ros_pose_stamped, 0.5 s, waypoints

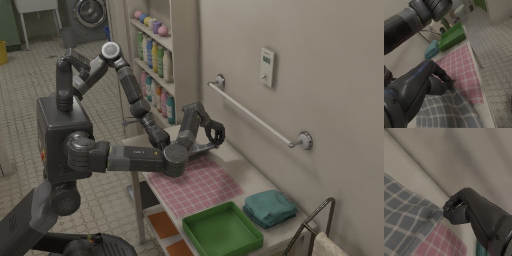R 661 -96 854, 2 -10 -99, 98 17 0, 0, tips 15 43 123, 22 56 126, 4 54 125, -12 49 122, -28 51 109. L 397 -78 855, 5 -14 -99, -31 94 -14, 0, tips 11 -52 119, 20 -45 123, 4 -59 128, -13 -49 122, -27 -50 109. Base. Camera -90 -1461 1841, 37 78 -50, 90 -44 -2
right_pose: {position: {x: 0.6609, y: -0.0959, z: 0.8541}, orientation: {x: 0.642, y: 0.765, z: -0.031, w: 0.040}}
right_gripper: {position: 0.0000}
right_thumb: {thumb_x: 0.0155, thumb_y: 0.0428, thumb_z: 0.1230}
right_index: {index_x: 0.0219, index_y: 0.0563, index_z: 0.1258}
right_middle: {middle_x: 0.0043, middle_y: 0.0541, middle_z: 0.1249}
right_ring: {ring_x: -0.0124, ring_y: 0.0488, ring_z: 0.1217}
right_little: {little_x: -0.0281, little_y: 0.0514, little_z: 0.1092}
left_pose: {position: {x: 0.3973, y: -0.0784, z: 0.8549}, orientation: {x: -0.157, y: 0.985, z: -0.071, w: 0.012}}
left_gripper: {position: 0.0000}
left_thumb: {thumb_x: 0.0106, thumb_y: -0.0519, thumb_z: 0.1193}
left_index: {index_x: 0.0199, index_y: -0.0454, index_z: 0.1230}
left_middle: {middle_x: 0.0038, middle_y: -0.0590, middle_z: 0.1276}
left_ring: {ring_x: -0.0130, ring_y: -0.0485, ring_z: 0.1224}
left_little: {little_x: -0.0272, little_y: -0.0497, little_z: 0.1093}
base: {forward: 0.0000, left: 0.0000, turn_left: 0.000}

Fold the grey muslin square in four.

right_pose: {position: {x: 0.6561, y: -0.0539, z: 0.8640}, orientation: {x: 0.642, y: 0.765, z: -0.030, w: 0.033}}
right_thumb: {thumb_x: 0.0165, thumb_y: 0.0532, thumb_z: 0.1190}
right_index: {index_x: 0.0207, index_y: 0.0460, index_z: 0.1221}
right_middle: {middle_x: 0.0039, middle_y: 0.0508, middle_z: 0.1233}
right_ring: {ring_x: -0.0124, ring_y: 0.0494, ring_z: 0.1217}
right_little: {little_x: -0.0280, little_y: 0.0514, little_z: 0.1092}
left_pose: {position: {x: 0.3928, y: -0.0632, z: 0.8646}, orientation: {x: -0.149, y: 0.986, z: -0.071, w: 0.012}}
left_thumb: {thumb_x: 0.0186, thumb_y: -0.0683, thumb_z: 0.1107}
left_index: {index_x: 0.0200, index_y: -0.0353, index_z: 0.1177}
left_middle: {middle_x: 0.0047, middle_y: -0.0455, middle_z: 0.1212}
left_ring: {ring_x: -0.0128, ring_y: -0.0479, ring_z: 0.1219}
left_little: {little_x: -0.0271, little_y: -0.0497, little_z: 0.1093}
base: {forward: 0.0000, left: 0.0002, turn_left: 0.000}
